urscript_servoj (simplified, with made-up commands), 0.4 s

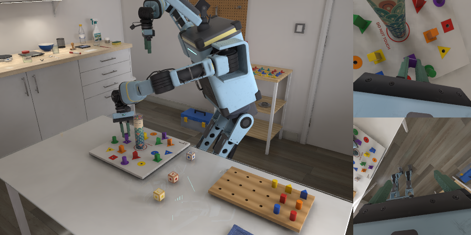R joints 1 136 44 122 -47 79 -127, 361 -237 425, 0 0 -100, 0 -100 0, 110. L joints 101 8 -110 61 79 -87 152, 557 143 59, -4 40 -92, 100 8 -1, 18. Torso joints 447. Base. Camera 615 1527 778, -21 -88 -42, -97 24 -1
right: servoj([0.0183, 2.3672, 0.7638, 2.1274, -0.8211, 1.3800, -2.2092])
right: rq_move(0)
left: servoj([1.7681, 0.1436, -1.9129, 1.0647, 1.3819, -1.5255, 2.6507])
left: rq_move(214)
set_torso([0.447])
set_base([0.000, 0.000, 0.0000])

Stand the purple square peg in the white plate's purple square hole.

left: servoj([1.7354, 0.1306, -1.9168, 1.0280, 1.3627, -1.5019, 2.6414])
left: rq_move(255)
set_base([0.000, 0.000, 0.0004])
